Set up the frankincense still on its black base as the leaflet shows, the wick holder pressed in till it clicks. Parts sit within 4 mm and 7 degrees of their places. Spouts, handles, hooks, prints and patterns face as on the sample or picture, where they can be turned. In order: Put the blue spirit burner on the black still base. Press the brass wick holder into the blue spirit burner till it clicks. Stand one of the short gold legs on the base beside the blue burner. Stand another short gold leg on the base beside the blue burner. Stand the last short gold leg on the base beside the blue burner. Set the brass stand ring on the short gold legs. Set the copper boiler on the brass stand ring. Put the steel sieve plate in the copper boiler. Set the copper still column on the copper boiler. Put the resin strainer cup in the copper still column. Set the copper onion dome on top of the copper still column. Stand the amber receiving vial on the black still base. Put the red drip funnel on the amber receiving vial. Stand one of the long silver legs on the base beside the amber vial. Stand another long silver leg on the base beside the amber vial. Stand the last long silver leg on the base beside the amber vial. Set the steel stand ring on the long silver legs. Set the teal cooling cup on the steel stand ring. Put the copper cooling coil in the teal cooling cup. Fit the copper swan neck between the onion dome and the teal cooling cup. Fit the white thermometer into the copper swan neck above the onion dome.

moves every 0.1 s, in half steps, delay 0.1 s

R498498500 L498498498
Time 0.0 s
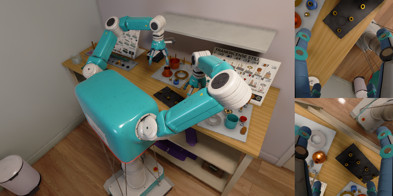C544 R553665419500600499434500575126t500427623i572500623m500572623r428500623e555593349 L508651491500600500566500425126t500573623i573500623m500427623r427500623e444610521

R498502500e506510499 L498502498e504512503
R498514498e517532497 L498514500e509534508
R500528498e523556496 L500530500e512554512
R500542500e527568498 L500542500e512566512
R498552500e528572501 L500550500e512570512
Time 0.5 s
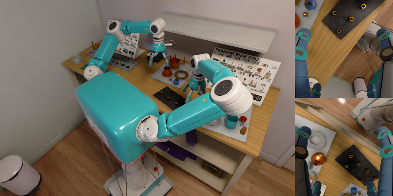C544 R553670419500600499434500575126t500427623i572500623m500572623r428500623e558600349 L508657491500600500566500425126t500573623i573500623m500427623r427500623e446617523

R498548500e526570500 L498548500e510566512
R498540500e520562501 L498540498e509558508
R498534498e514556500 L498534498e507550505
R498536498e516560501 L498536500e507552505
R498536500e518562501 L498536500e509554506
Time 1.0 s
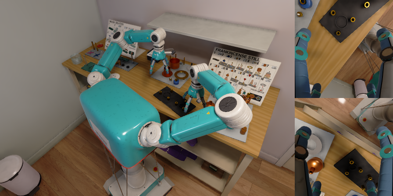C544 R553682419500600499434501575126t500427623i572500623m500572623r428500623e564618349 L508669491500600500567500425126t500573623i573500623m500427623r427500623e448634525

R498540500e520564503 L498540498e509556506
R498536498e520566501 L498536498e509554506
R498526498e520566501 L498526498e510550504
R498512498e518554503 L498512500e510536502
Re512528502 Le506516501
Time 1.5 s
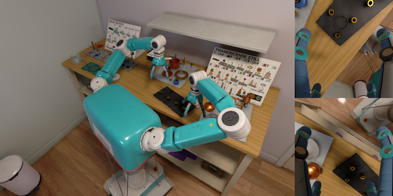C544 R553692419500600499434501575126t500427623i572500623m500572623r428500623e570636349 L508679491500600500566500425126t500573623i573500623m500427623r427500623e451648527

hold
hold
L498500498
hold
B500500498
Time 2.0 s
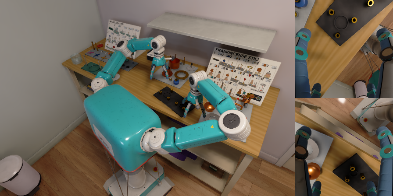C544 R553692419500600499434501575126t500427623i572500623m500572623r428500623e571639350 L508679491500600500566500425126t500573623i573500623m500427623r427500623e451650527

B499500495
R498498500 B497500488
B495500481
B494499475
B493499471
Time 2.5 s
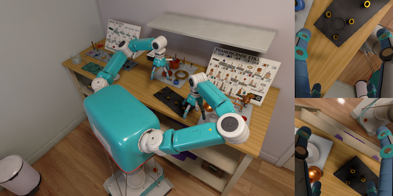C544 R552692415500600499437501578126t500427623i572500623m500572623r428500623e568639346 L510679488500600500564500423126t500573623i573500623m500427623r427500623e454650526

R500498498 L500498498 B492498465
L500498498 B491497459
B489496453
B488494446
B487493438
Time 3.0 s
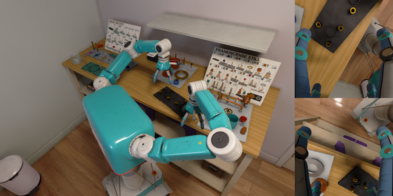C544 R548692400500600499447501585126t500427623i572500623m500572623r428500623e556639331 L515679478500600500554500416126t500573623i573500623m500427623r427500623e464650523

R500498498 L500498498 B486492430
B485491421
R498498498 L500498498 B485490413
B485488405
L502498498500502500500 B485487401
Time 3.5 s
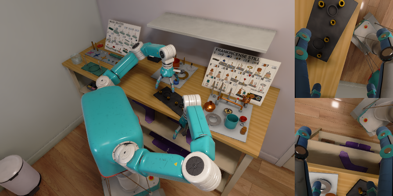C544 R537692377500600499465501594126t500427623i572500623m500572623r428500623e533639309 L520679460500600500536500407126t500573623i573500623m500427623r427500623e478650515

B484485397
B484483395
B483482393
R500498498 B482480390
B481477389
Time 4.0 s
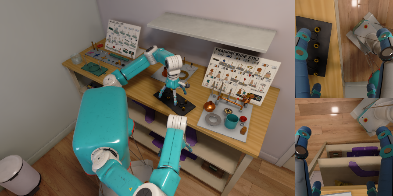C544 R517692350500600499493501600126t500427623i572500623m500572623r428500623e494639286 L525679435500600500507500400126t500573623i573500623m500427623r427500623e500650500

B480475388
B480473388
L500498500 B480470387
B480468386
B479466386
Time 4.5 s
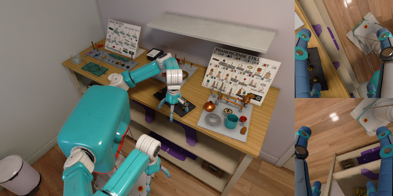C544 R489692328499600500524501597126t500427623i572500623m500572623r428500623e447639274 L522679406500600500476500403126t500573623i573500623m500427623r427500623e518650476

L498498500 B479463389
R500498500 B479461391
B479459392
B480456393
B480454395
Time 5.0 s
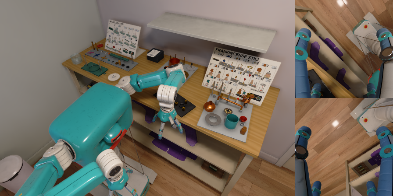C544 R457692316499600500552501585126t500427623i572500623m500572623r428500623e400639277 L512679380500600500448500415126t500573623i573500623m500427623r427500623e529650448

B480452398
L500498500 B480449402
B481447405
B483444410
B486443413
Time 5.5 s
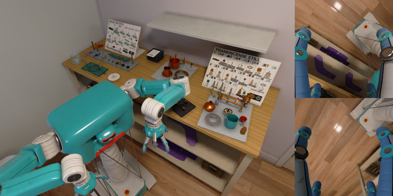C544 R427692314499600500573501569126t500427623i572500623m500572623r428500623e362639292 L497679361500600500427500431126t500573623i573500623m500427623r427500623e531650421

B489441417
B492439422
B494438426
B496437430
B497436436
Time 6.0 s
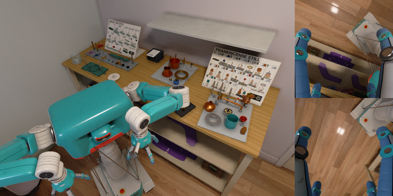C544 R406692318499600500584501554126t500427623i572500623m500572623r428500623e336639309 L483679351500600500416500446126t500573623i573500623m500427623r427500623e528650403

B499434447
L502498500500498500500 B500433461
R502498500 B502431474
L502498500 B503429495
L502498502 B503428508
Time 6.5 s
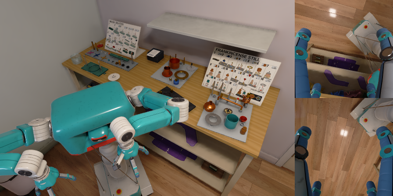C544 R389692320499600500592501538126t500427623i572500623m500572623r428500623e319639324 L471679339500600500408500461126t500573623i573500623m500427623r427500623e524650383

B500428515
R503494505 B490430500
B477433493
B466433503
B456435511
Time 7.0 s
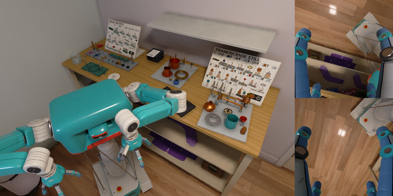C544 R395692324499600500588500548126t500427623i572500623m500572623r428500623e324639322 L475679353500600500412500452126t500573623i573500623m500427623r427500623e523650397

B447436518
L498498502 B441438523
R497498504 L499496504 B438441525
B437444525
B440447524
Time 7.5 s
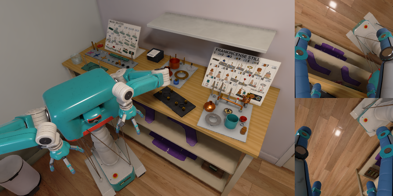C544 R392692352499600500579501561126t500427623i572500623m500572623r428500623e322639336 L467679393500600500421500438126t500573623i573500623m500427623r427500623e508650442

R500498500 B446449521
B454451515
B465453508
B477454500
B490455490
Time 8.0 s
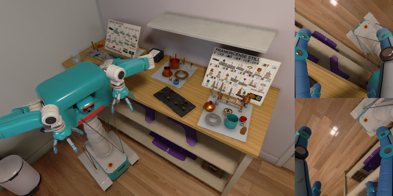C544 R387692374499600500570501571126t500427623i572500623m500572623r428500623e320639350 L455678424500600500430500428126t500573623i573500623m500427623r427500623e489650481

hold
hold
hold
hold
hold
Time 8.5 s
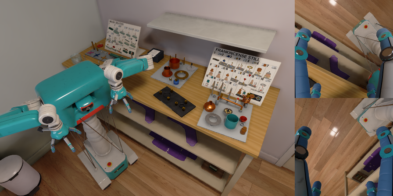C544 R384692375499600500573501569126t500427623i572500623m500572623r428500623e315639354 L453679423500600500428500431126t500573623i573500623m500427623r427500623e487650481

hold
hold
hold
hold
B500500500
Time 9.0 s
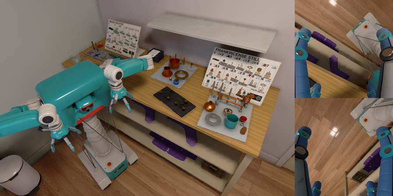C544 R383692375499600500573501569126t500427623i572500623m500572623r428500623e315639354 L453679423500600500428500431126t500573623i573500623m500427623r427500623e487650481

B505500507
B519500525
B534501549
R516504490 L517506493 B542502570
R506498501 B546503578
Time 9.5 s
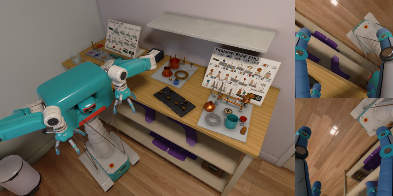C544 R395692370499600500569501573126t500427623i572500623m500572623r428500623e323639349 L462679421500600500432500427126t500573623i573500623m500427623r427500623e492650480

B547506573
B545508560
B540509545
B529510524
L494496501 B516512497
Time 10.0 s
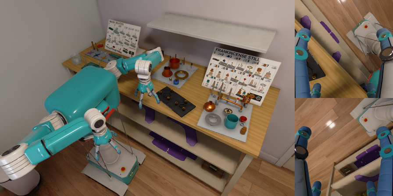C544 R440692365499600500546501589126t500427623i572500623m500572623r428500623e378639324 L490679433500600500455500411126t500573623i573500623m500427623r427500623e502650498

R488494502 L490494500
R488494502
hold
hold
hold
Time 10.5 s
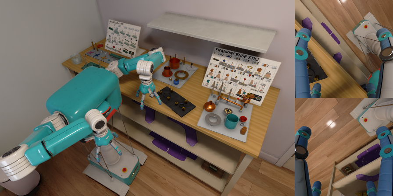C544 R439692363499600500548501588126t500427623i572500623m500572623r428500623e380639322 L491679430500600500453500412126t500573623i573500623m500427623r427500623e505650495

hold
hold
hold
hold
L500498502t500499500i499500500m500501500r501500500 B500500500
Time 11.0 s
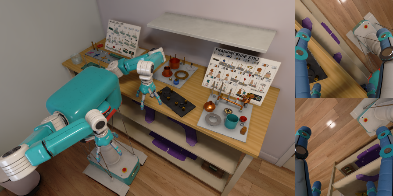C544 R439692363499600500548501588126t500427623i572500623m500572623r428500623e380639322 L491679430500600500453500412126t500573623i573500623m500427623r427500623e505650495

L504502513t500491500i491500500m500509500r509500500e501496516
L510506528t500488500i488500500m500512500r512500500e500484538
L523514546t500489500i489500500m500511500r511500500e500482563
L534524564t500491500i489500500m500511500r511500500e503496580
L539528580t500494500i489500500m500511500r511500500e505512590
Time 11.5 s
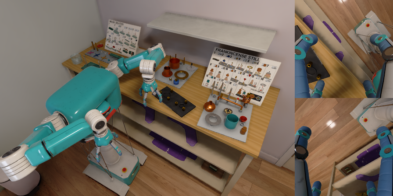C544 R439692363499600500548501588126t500427623i572500623m500572623r428500623e380639322 L495682437500600500453500412108t500561623i561500623m500439623r439500623e505648503

L544530586t500495500i489500500m500511500r511500500
L546532589t500495500i489500500m500511500r511500500
L544532588t500494500i489500500m500511500r511500500
L544530586t500493500i489500500m500511500r511500500
L544530586t500492500i488500500m500512500r512500500
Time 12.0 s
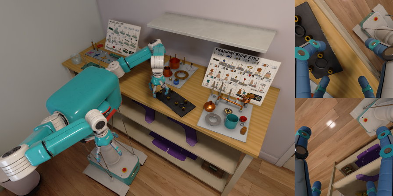C544 R439692363499600500548501588126t500427623i572500623m500572623r428500623e380639322 L507691461500600500453500412083t500552624i545500624m500455624r455500624e505653528

L544532588t500491500i488500500m500512500r512500500
L546532589t500491500i488500500m500512500r512500500
L546532587t500489500i487500500m500513500r513500500
L544532586t500488500i494500500m500506500r506500500
L544532586t500487500i494500500m500506500r506500500
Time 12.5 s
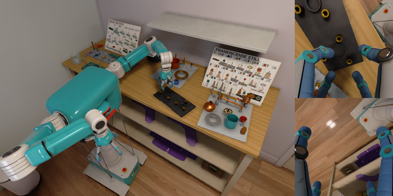C544 R439692363499600500548501588126t500427623i572500623m500572623r428500623e380639322 L520700485500600500453500412053t500538624i529500624m500472624r471500624e498659550

L546532589t500487499i496500499m500504499r504500499
L544532588t500497499i492500498m500508498r508500498
L544530586t500497500i498500500m500502500r502500500
L544530586t500498499i497500499m500503499r503500499
L545532585t500493498i494500497m500507497r506500497
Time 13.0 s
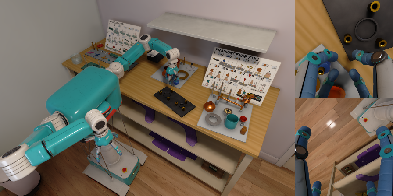C544 R439692363499600500548501588126t500427623i572500623m500572623r428500623e380639322 L532710509500600501452500412035t500527623i522500623m500478623r478500623e487661563

L540528576t500499500i499500500m500501500r501500500
L532522562t500497500i495500499m500504499r505500499
L521514544t500501501i504500502m500495502r496500502
L513508529
L506502515
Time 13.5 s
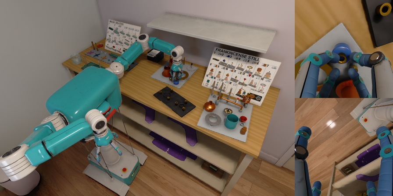C544 R439692363499600500548501588126t500427623i572500623m500572623r428500623e380639322 L541716526500600501452500412029t500522623i520500622m500480622r480500622e483661568

L501500504
hold
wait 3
L498496500
L498494500
hold
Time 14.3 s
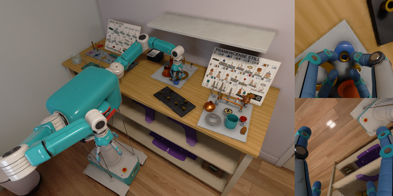C544 R439692363499600500548501588126t500427623i572500623m500572623r428500623e380639322 L542717527500600501452501412033t500523623i523500623m500477623r477500623e483661568

L498496500
hold
hold
L498508502
L498518502500498500500
L498526502
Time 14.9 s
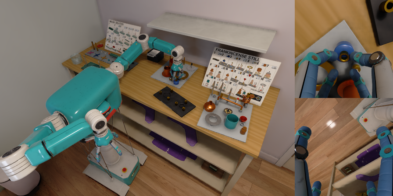C544 R439692363499600500548501588126t500427623i572500623m500572623r428500623e380639322 L541717527500600501452501412033t500523623i523500623m500477623r477500623e483661568

L498526500
L498520500
L498514502
L500506500
hold
